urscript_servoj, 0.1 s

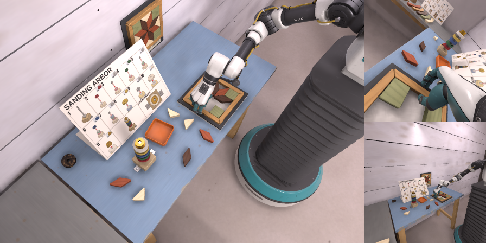R joints -13 49 107 42 -50 8, 406 -425 37, 1 0 -100, 99 11 1, 24, tips 15 27 124, 24 66 125, 7 67 125, -10 39 64, -22 40 58. Torso joints 390. Base. Camera 940 -82 1051, -37 -31 -88, -68 73 3
servoj([-0.2290, 0.8526, 1.8590, 0.7301, -0.8749, 0.1391])
rq_move(191)
set_thumb([0.015, 0.027, 0.124])
set_index([0.024, 0.066, 0.125])
set_middle([0.007, 0.067, 0.125])
set_ring([-0.010, 0.039, 0.064])
set_little([-0.022, 0.040, 0.058])
set_torso([0.390])
set_base([0.000, 0.000, 0.0000])

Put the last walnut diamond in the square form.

servoj([-0.2200, 0.8901, 1.9039, 0.7254, -0.9111, 0.2094])
rq_move(129)
set_thumb([0.015, 0.016, 0.124])
set_index([0.024, 0.078, 0.125])
set_middle([0.007, 0.078, 0.125])
set_ring([-0.010, 0.040, 0.065])
set_base([0.000, 0.000, -0.0001])
